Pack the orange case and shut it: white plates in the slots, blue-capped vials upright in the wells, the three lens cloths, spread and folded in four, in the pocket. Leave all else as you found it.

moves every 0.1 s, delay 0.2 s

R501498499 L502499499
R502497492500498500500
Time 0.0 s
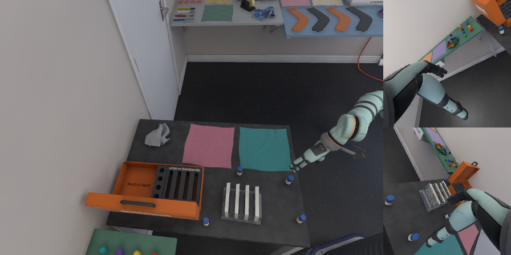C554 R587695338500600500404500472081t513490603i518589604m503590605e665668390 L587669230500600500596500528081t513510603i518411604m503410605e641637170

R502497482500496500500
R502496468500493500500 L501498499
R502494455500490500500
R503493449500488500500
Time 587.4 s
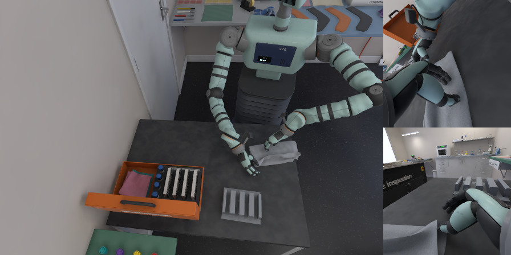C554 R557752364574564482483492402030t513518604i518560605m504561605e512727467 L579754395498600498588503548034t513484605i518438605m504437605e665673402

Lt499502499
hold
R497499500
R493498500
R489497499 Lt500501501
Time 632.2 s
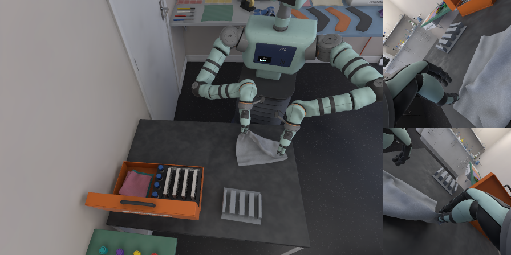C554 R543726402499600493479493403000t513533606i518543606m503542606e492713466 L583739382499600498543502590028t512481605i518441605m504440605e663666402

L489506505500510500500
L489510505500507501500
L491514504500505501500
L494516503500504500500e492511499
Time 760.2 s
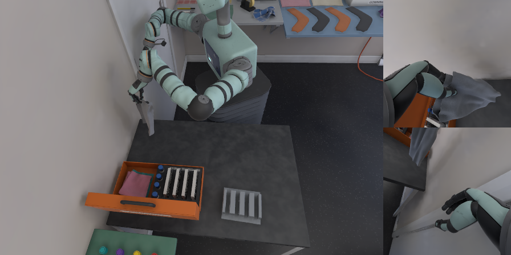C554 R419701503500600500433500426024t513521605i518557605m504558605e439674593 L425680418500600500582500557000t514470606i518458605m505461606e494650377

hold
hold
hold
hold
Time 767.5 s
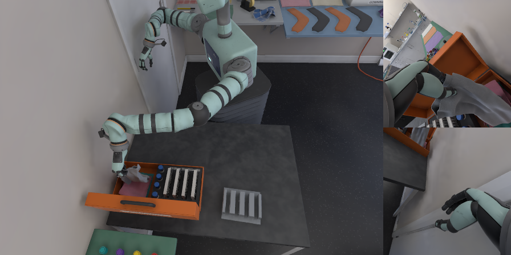C554 R419701503500600500433500426024t513521605i518557605m504558605e439673593 L416696340500600505506495600000t514470606i518458605m505461606e492659377

L503488512499500500500
L503489513499500500500
L503489513498500500500
L503489513498500500500
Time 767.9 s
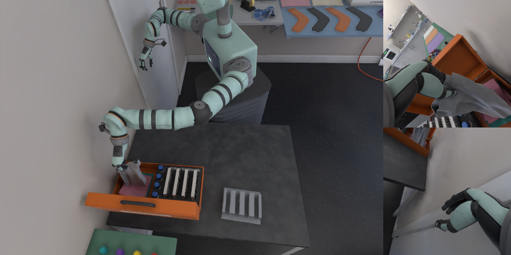C554 R419701503500600500433500426024t513521605i518557605m504558605e439673593 L417692345500600503506497600000t514470606i518458605m505461606e493657376

L503489513498500500500
L503490513498500500500
L502490513498500500500
L502490513497500500500
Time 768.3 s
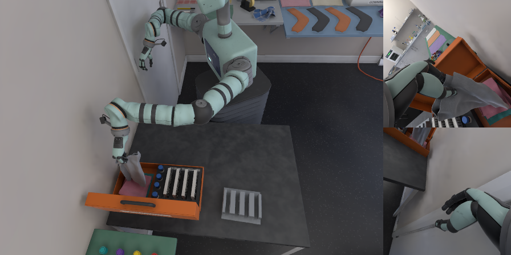C554 R419701503500600500433500426024t513521605i518557605m504558605e439673593 L417688350500600499506501600000t514470606i518458605m505461606e494654375

L503490514497500500500
L503490513497500500500
L503489512498500500500
L503488512498500500500
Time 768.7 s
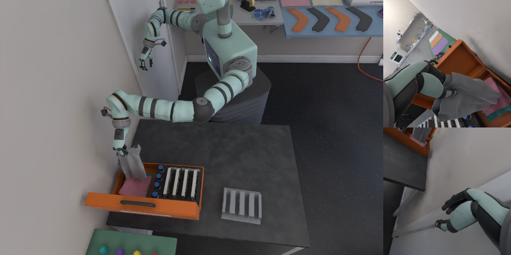C554 R419701503500600500433500426024t513521605i518557605m504558605e439673593 L418685355500600495506505600000t514470606i518458605m505461606e494653376

L502489511498500500500
L502491509498500500500
L502493507498500500500
L502495505
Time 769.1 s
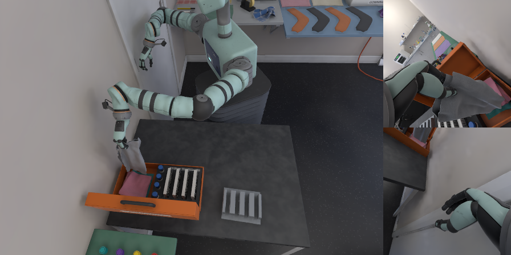C554 R419701503500600500433500426024t513521605i518557605m504558605e439673593 L418680360499600491506509599000t514470606i518458605m505461606e494649377

L502496503
hold
hold
hold
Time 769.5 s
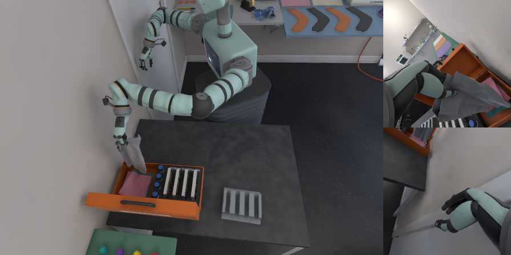C554 R419701503500600500433500426024t513521605i518557605m504558605e439673593 L419679362500599490506510599000t514470606i518458605m505461606e494648377

hold
hold
hold
hold
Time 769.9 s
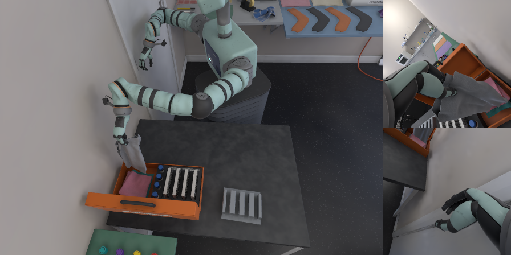C554 R419701503500600500433500426024t513521605i518557605m504558605e439673593 L419679362500600490506510599000t514470606i518458605m505461606e494648377

hold
hold
hold
hold
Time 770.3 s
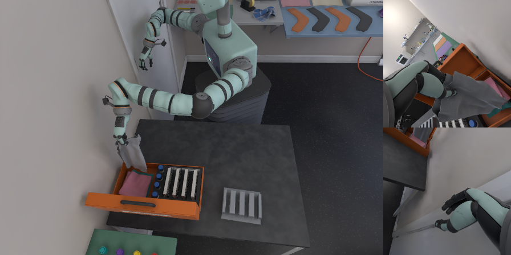C554 R419701503500600500433500426024t513521605i518557605m504558605e439673593 L419679362500600490506510599000t514470606i518458605m505461606e494648377

hold
hold
hold
hold
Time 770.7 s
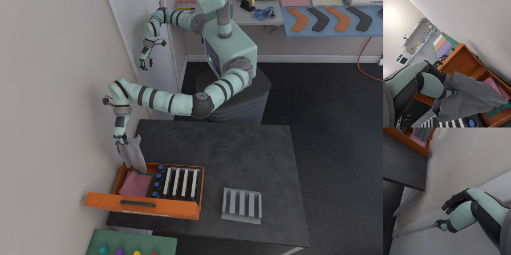C554 R419701503500600500433500426024t513521605i518557605m504558605e439673593 L419679362500600490506510599000t514470606i518458605m505461606e494648377

hold
hold
hold
hold
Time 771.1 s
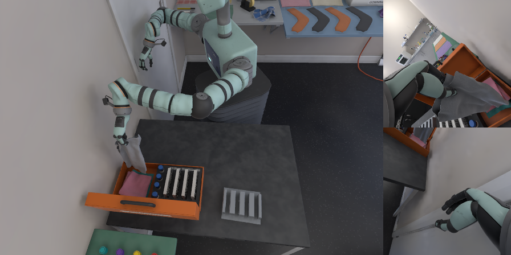C554 R419701503500600500433500426024t513521605i518557605m504558605e439673593 L419679362500600490506510599000t514470606i518458605m505461606e494648377

hold
hold
hold
hold
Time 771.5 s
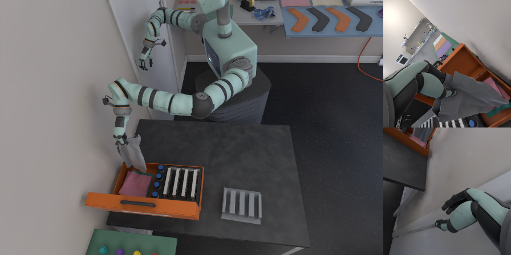C554 R419701503500600500433500426024t513521605i518557605m504558605e439673593 L419679362500600490506510599000t514470606i518458605m505461606e494648377

hold
hold
hold
hold
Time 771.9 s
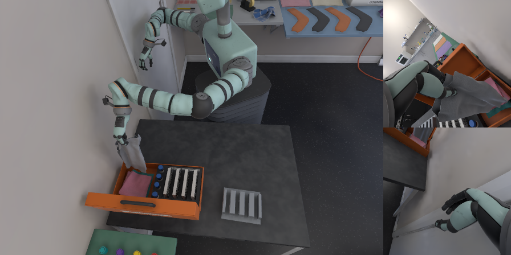C554 R419701503500600500433500426024t513521605i518557605m504558605e439673593 L419679362500600490506510599000t514470606i518458605m505461606e494648377

L501499501
L502501502
L503504502499500500500
L504507504499501500500
L504509505
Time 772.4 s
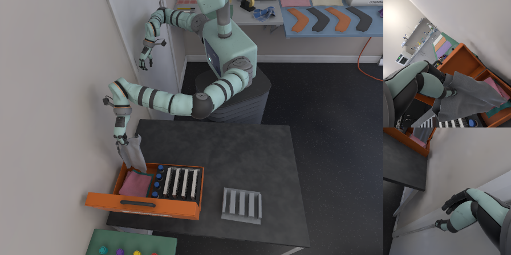C554 R419701503500600500433500426024t513521605i518557605m504558605e439673593 L419680362500599490506510599000t514470606i518458605m505461606e494648377

L504511505499502501500
L504511505
L503511504500501500500
L502511503500501499500
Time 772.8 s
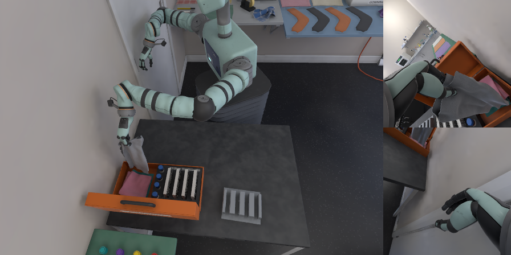C554 R419701503500600500433500426024t513521605i518557605m504558605e439673593 L420685364498599488509512599000t514470606i518458605m505461606e496651375

L501512502500501500500
L501512500500501500500
L499510498501501500500
L498509496502501500500
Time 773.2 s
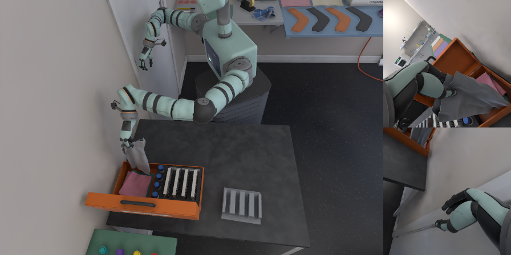C554 R419701503500600500433500426024t513521605i518557605m504558605e439673593 L420690365499599488510512599000t514470606i518458605m505461606e496652374

L496507493502501500500
L495506491502500500500
L495505490503500500500
L495503490503500500500
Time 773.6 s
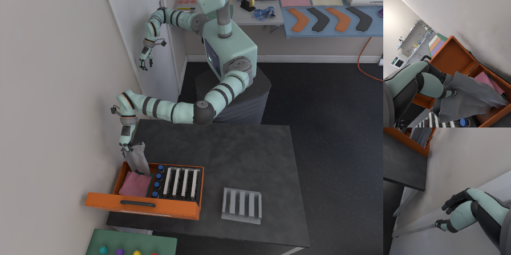C554 R419701503500600500433500426024t513521605i518557605m504558605e439673593 L418695362499600491511509599000t514470606i518458605m505461606e495656374

L496503489502499500500
L497503489502499501500
L497503489503500501500
L497502488503500500500
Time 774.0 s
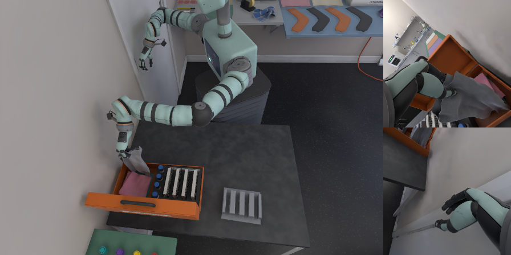C554 R419701503500600500433500426024t513521605i518557605m504558605e439673593 L416698357500600495510505599000t514470606i518458605m505461606e494658375

L497503488503499500500
L498503489502499500500
L499503489501500500500
L499504488501500500500
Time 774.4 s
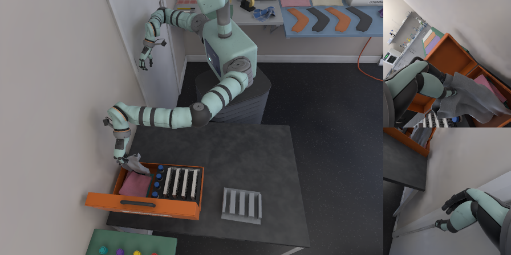C554 R419701503500600500433500426024t513521605i518557605m504558605e439673593 L414699353500600500510500600000t514470606i518458605m505461606e492660376

L499505489501500501500
L499505490501500501500
L499504490501500500500
L500503491501500500500
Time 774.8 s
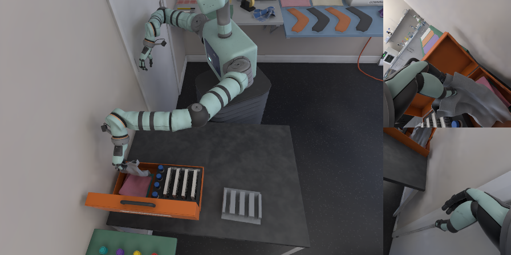C554 R419701503500600500433500426024t513521605i518557605m504558605e439673593 L413702347500600502510498600000t514470606i518458605m505461606e490662377

L500502494
L501500497
L501499499
hold
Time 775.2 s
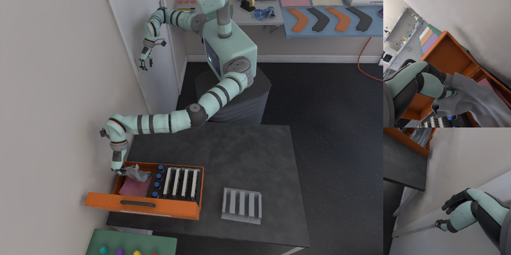C554 R419701503500600500433500426024t513521605i518557605m504558605e439673593 L412704344500600503510497599000t514470606i518458605m505461606e489663378

hold
hold
L502501499499500500500
L501503497497500500500
L500505495495501501500
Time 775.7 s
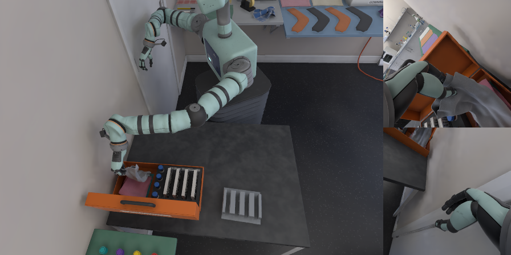C554 R419701503500600500433500426024t513521605i518557605m504558605e439673593 L412704343500600503510497599000t514470606i518458605m505461606e489663378

L500507493493501501500
L501508492492501501500
L501508493493501501500
L501509494493501501500
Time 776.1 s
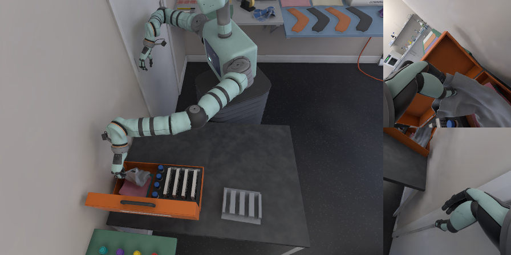C554 R419701503500600500433500426024t513521605i518557605m504558605e439673593 L411708340499600493511507599000t514470606i518458605m505461606e489665378

L500510495493501501500
L500511497494501501500
L501512498495502501500
L501512498495502501500
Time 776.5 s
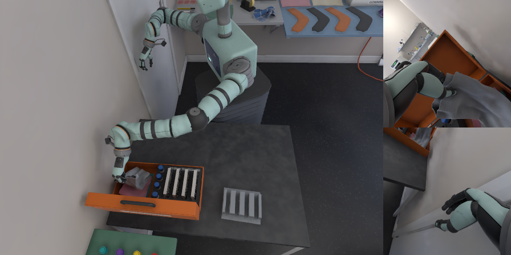C554 R419701503500600500433500426024t513521605i518557605m504558605e439673593 L411712337498599484512516598000t514470606i518458605m505461606e490668378

L501511498495502501500
L501510498495502501500
L501508499496501501500
L501505500497501501500
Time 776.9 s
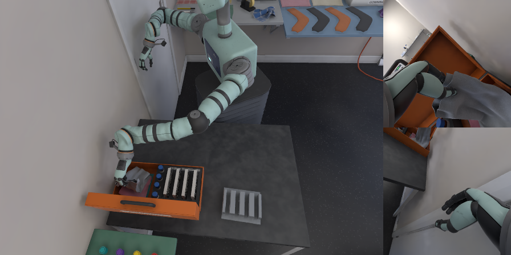C554 R419701503500600500433500426024t513521605i518557605m504558605e439673593 L410719336496597476515524596000t514470606i518458605m505461606e491672377

L501503500
L501501500499500500500
hold
hold
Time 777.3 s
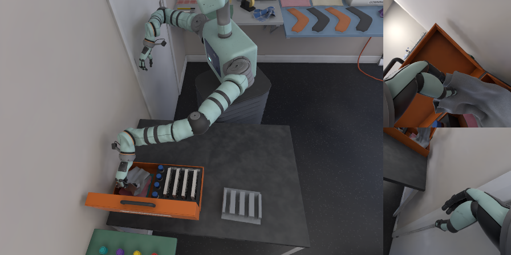C554 R419701503500600500433500426024t513521605i518557605m504558605e439673593 L410721335495596473516527595000t514470606i518458605m505461606e491673377

hold
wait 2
L502500502
L502501505500501500500
L503501507
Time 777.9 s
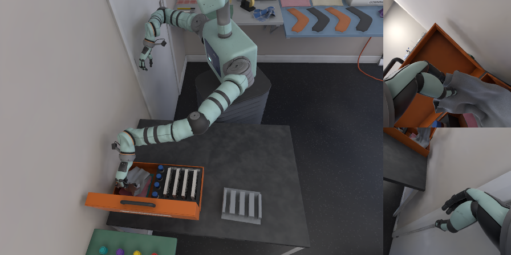C554 R419701503500600500433500426024t513521605i518557605m504558605e439673593 L410721335495596473516528595000t514470606i518458605m505461606e490673377

L504501509500501500500
L504502510
L503503510500501500500
L503503510500502500500
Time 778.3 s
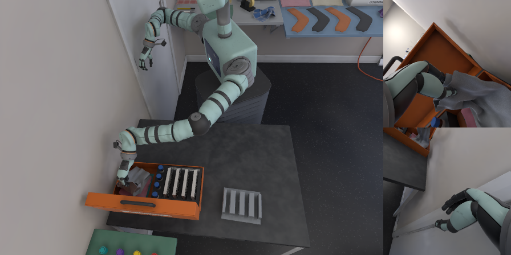C554 R419701503500600500433500426024t513521605i518557605m504558605e439673593 L411722339495596473517528595000t514470606i518458605m505461606e492673376

L503503509e500498500
L503504509501501500500
L503504509502501500500
L504504508502501500500
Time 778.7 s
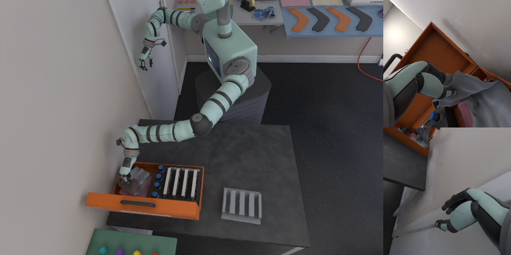C554 R419701503500600500433500426024t513521605i518557605m504558605e439674593 L412725343494596473519528594000t514470606i518458605m505461606e493673375

L503504508501501500500
L503505508501501499500
L503506509501502499500
L503505508501501500500
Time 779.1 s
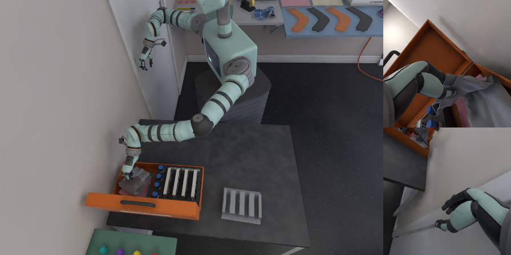C554 R419701503500600500433500426024t513521605i518557605m504558605e439673593 L413727346494597475520526594000t514470606i518458605m505461606e494674374

L503505508502501500500
L502506508
L502506507501501500500
L503506507501501500500
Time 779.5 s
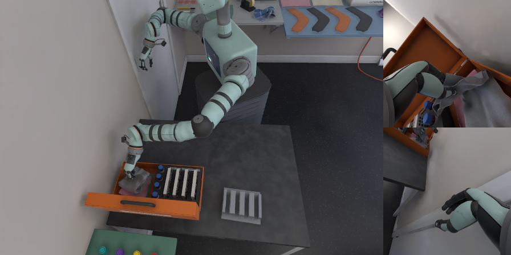C554 R419701503500600500433500426024t513521605i518557605m504558605e439673593 L413730350494597477523524594000t514470606i518458605m505461606e494675374

L503507506502501500500
L502506505
L502505505501500499500
L502503504
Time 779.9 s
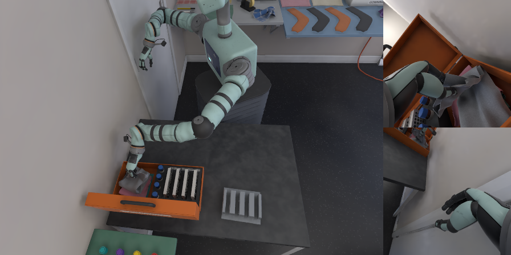C554 R419701503500600500433500426024t513521605i518557605m504558605e439673593 L414734352494598479524522595000t514470606i518458605m505461606e495676374

L502501503
hold
hold
L501499500
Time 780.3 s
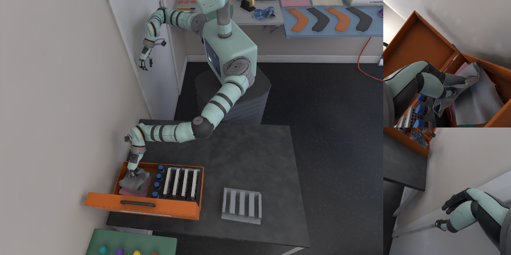C554 R419701503500600500433500426024t513521605i518557605m504558605e439674593 L414736354495598480524521595000t514470606i518458605m505461606e494677374

hold
hold
hold
L501499502500502501500
L502500503500503501500
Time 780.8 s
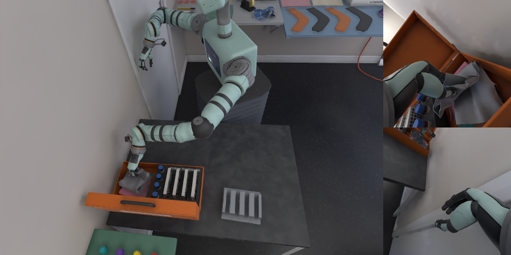C554 R419701503500600500433500426024t513521605i518557605m504558605e439674593 L414736354495598480524521595000t514470606i518458605m505461606e494677375

L502501504499504500500
L502502505498505500500
L502503506498505501500
L502504506498505501500
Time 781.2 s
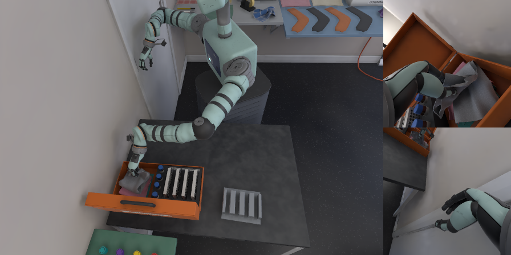C554 R419701503500600500433500426024t513521605i518557605m504558605e439674593 L415737355493597479530522593000t514470606i518458605m505461606e496678374

L502504505498505501500
L502504504499504501500
L501503504499503501500
L501503503498502501500
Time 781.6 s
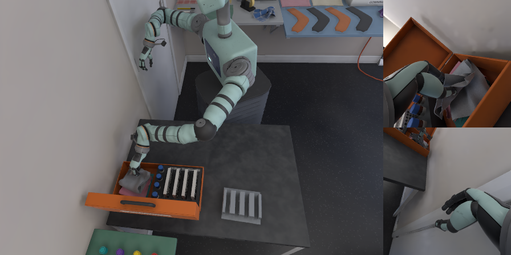C554 R419701503500600500433500426024t513521605i518557605m504558605e439674593 L415740358490597477536525590000t514470606i518458605m505461606e497679373

L502502502
L502501502499501500500
hold
hold
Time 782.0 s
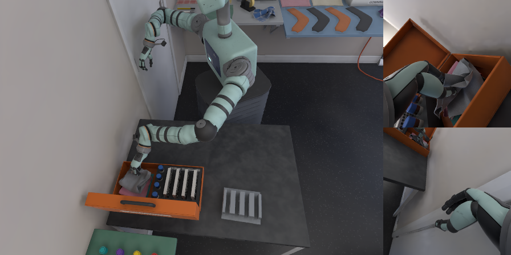C554 R419701503500600500433500426024t513521605i518557605m504558605e439674593 L415741358489596475538527588000t514470606i518458605m505461606e498680373

hold
Lt501478491i498512494m499506495
Lt500490495i499502498m499497498
Lt499503499i500489501m499486500
Lt498509499i498486500m500481501
Lt498511500i499485500m500484500
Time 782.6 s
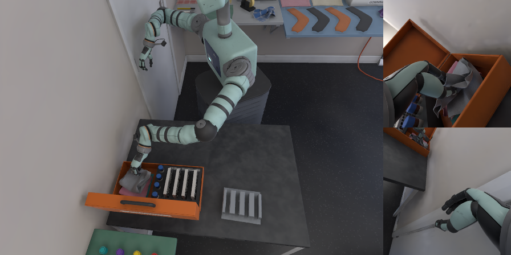C554 R419701503500600500433500426024t513521605i518557605m504558605e439674593 L415741358489596475538527588000t515469605i520457605m503459605e498680373

Lt499508500i499492499m500493499
Lt500503500i499497500
Lm500501500
hold
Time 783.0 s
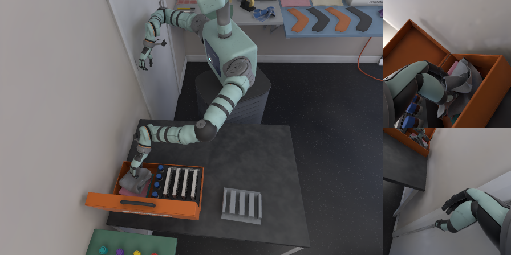C554 R419701503500600500433500426024t513521605i518557605m504558605e439674593 L415741359489596475538527588023t513478604i518443605m503442605e498680373

hold
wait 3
L501498501502500499500
L500497502505500498500
L500495503507500497500
